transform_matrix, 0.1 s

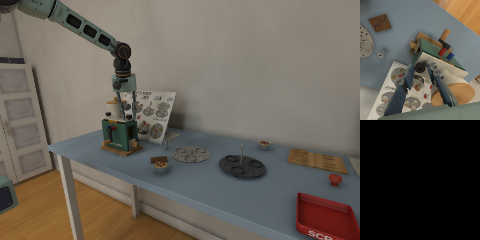R 561 -85 192, 22 16 -96, -62 79 -1, 35. Base. Camera -81 -690 373, 86 45 -25, 46 -89 -2
matrix: -0.755 -0.619 0.216 0.561 -0.598 0.785 0.158 -0.085 -0.267 -0.010 -0.964 0.192; gripper: 0.035
base: 0.000 0.000 0.000

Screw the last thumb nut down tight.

matrix: -0.402 -0.909 0.112 0.564 -0.878 0.417 0.237 -0.087 -0.262 -0.003 -0.965 0.191; gripper: 0.036
